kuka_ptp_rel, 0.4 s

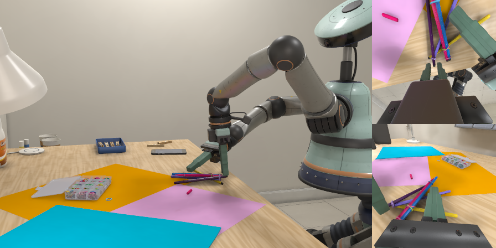R joints 84 -19 -104 64 -133 11 47, 429 359 37, 24 90 -36, 96 -26 -2, 0. L joints -11 131 -1 121 127 -63 58, 318 345 42, -9 -6 -99, 56 -83 -1, 16. Torso joints 130. Camera -229 1531 417, 49 -85 -17, -87 -50 0

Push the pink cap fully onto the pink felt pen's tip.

L: PTP_REL {A1 -1.28, A2 -0.38, A3 -0.32, A4 0.27, A5 -1.18, A6 1.40, A7 0.41}
